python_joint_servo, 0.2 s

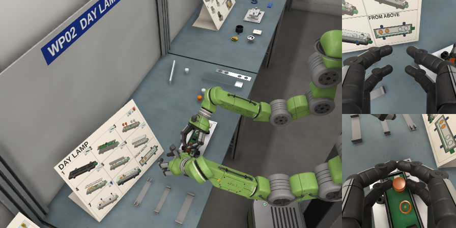R joints 2 -10 55 67 72 -96 67, 610 -51 73, 46 65 -60, 82 -57 0, 0, tips 18 -9 143, 18 4 141, -18 17 146, -18 -17 146. L joints 0 10 43 67 63 -97 81, 686 61 117, 54 -54 -64, -71 -71 1, 21, tips 18 19 147, 18 -18 147, -18 -18 146, -18 18 147. Torso joints 663. Base. Camera 568 762 1172, 9 -67 -74, -100 -8 -5
right.servo_j([0.042, -0.168, 0.961, 1.174, 1.262, -1.682, 1.167])
right.gripper.move(0.000)
right.move_thumb(0.018, -0.009, 0.143)
right.move_index(0.018, 0.004, 0.141)
right.move_middle(-0.018, 0.017, 0.146)
right.move_ring(-0.018, -0.017, 0.146)
left.servo_j([0.001, 0.172, 0.746, 1.168, 1.100, -1.698, 1.418])
left.gripper.move(0.021)
left.move_thumb(0.018, 0.019, 0.147)
left.move_index(0.018, -0.018, 0.147)
left.move_middle(-0.018, -0.018, 0.146)
left.move_ring(-0.018, 0.018, 0.147)
torso.move(0.663)
base.move(0.000, 0.000, 0.000)

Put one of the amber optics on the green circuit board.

right.servo_j([0.040, -0.162, 0.960, 1.164, 1.258, -1.689, 1.176])
right.move_thumb(0.018, -0.008, 0.142)
right.move_index(0.018, 0.003, 0.140)
right.move_middle(-0.018, 0.002, 0.140)
right.move_ring(-0.018, -0.002, 0.140)
left.move_thumb(0.018, 0.019, 0.146)
left.move_middle(-0.018, -0.019, 0.147)
left.move_ring(-0.018, 0.019, 0.146)
